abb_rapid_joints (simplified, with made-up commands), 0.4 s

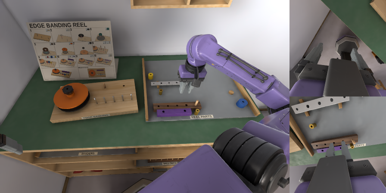R joints 150 104 41 127 -44 -133 106, 364 -403 916, 1 2 -100, -48 -88 -2, 25. L joints 165 -12 -11 120 35 -57 -6, 428 276 950, 0 0 -100, 0 -100 0, 94. Torso joints 674. Base. Head -31 52. Camera 114 -40 1383, 52 -32 -79, -52 -85 0
T_ROB_R: MoveAbsJ [150.5,104.2,41.5,127.0,-43.7,-133.2,106.4], v10, fine, tool0;
T_ROB_R: g_MoveTo 25.0;
T_ROB_L: MoveAbsJ [165.1,-12.4,-11.0,119.8,35.0,-57.5,-5.6], v10, fine, tool0;
T_ROB_L: g_MoveTo 94.0;
Set_torso [674.1];
Set_base [0.0,0.0,0.0];
Set_head [-31.3,52.2];

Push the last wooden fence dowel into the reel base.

T_ROB_R: MoveAbsJ [137.6,118.7,57.1,132.0,-40.5,-145.7,105.5], v200, fine, tool0;
T_ROB_L: MoveAbsJ [165.1,-12.5,-11.1,119.7,35.0,-57.5,-5.5], v10, fine, tool0;
Set_torso [673.3];
Set_head [-31.5,52.2];
